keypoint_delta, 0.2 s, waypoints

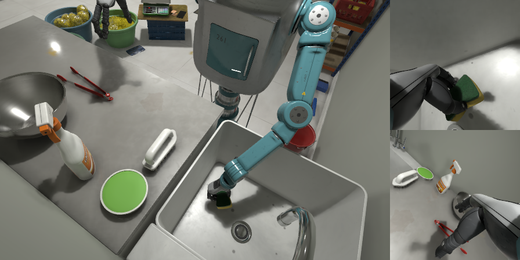R -231 370 669, 0 100 0, -53 0 -85, 96, tips 15 -12 123, 21 106 124, 4 106 125. L 172 914 310, 39 91 -15, 92 -39 3, 39, tips 15 -17 125, 21 -70 125, 4 -71 126. Camera 1531, 5 81 59, 100 -6 0

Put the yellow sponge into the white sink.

R500500500 L500525507486506498514494499t500492499i500504500m500504499
